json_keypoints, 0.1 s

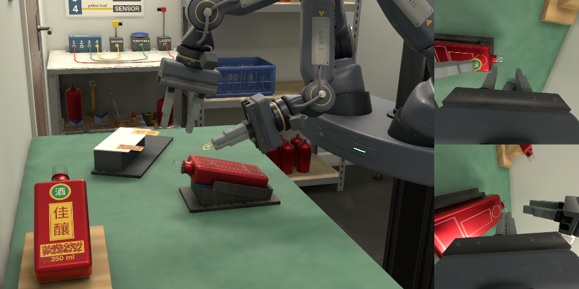R 537 25 945, 90 -23 -36, 35 -8 93, 0. L 618 2 988, 23 -5 -97, 94 -25 24, 40. Base. Camera 1059 929 1291, -47 -82 -32, -87 49 2
{"right": {"points": [428.7, 53.1, 988.7, 533.6, 26.1, 936.0, 540.7, 24.4, 954.9]}, "left": {"points": [590.6, 8.2, 1104.8, 646.6, -5.6, 995.3, 590.1, 9.2, 981.1]}, "base": [0.0, 0.0, 0.000]}

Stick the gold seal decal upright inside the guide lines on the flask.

{"right": {"points": [435.4, 52.8, 973.2, 540.3, 26.1, 920.6, 547.3, 24.4, 939.3]}, "left": {"points": [590.4, 8.2, 1104.9, 646.4, -5.5, 995.4, 590.0, 9.3, 981.2]}, "base": [0.0, -0.1, 0.000]}
